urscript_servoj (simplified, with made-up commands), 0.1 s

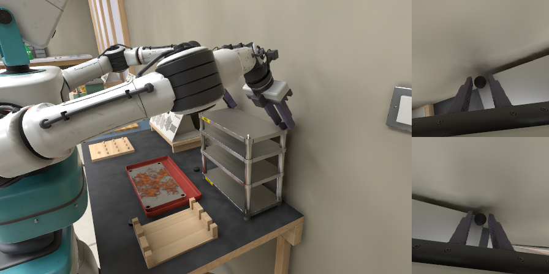R joints 107 22 -104 67 84 -59 41, 722 -130 319, 60 8 -79, 15 -99 1, 39. L joints 105 28 -100 68 85 -63 34, 713 168 317, 57 -9 -82, -17 -98 -1, 39. Torso joints 384. Base. Camera 192 -678 582, 39 84 -38, 89 -44 -5
right: servoj([1.8696, 0.3886, -1.8200, 1.1667, 1.4622, -1.0353, 0.7113])
right: rq_move(177)
left: servoj([1.8407, 0.4853, -1.7479, 1.1927, 1.4767, -1.0915, 0.5905])
left: rq_move(177)
set_torso([0.384])
set_base([0.000, 0.000, 0.0000])

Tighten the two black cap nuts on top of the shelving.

right: servoj([1.7894, 0.4628, -1.6866, 1.0941, 1.6465, -1.0010, 0.1775])
left: servoj([1.8662, 0.3617, -1.7994, 1.1350, 1.3707, -1.2217, 0.9967])
set_base([0.000, 0.000, -0.0005])
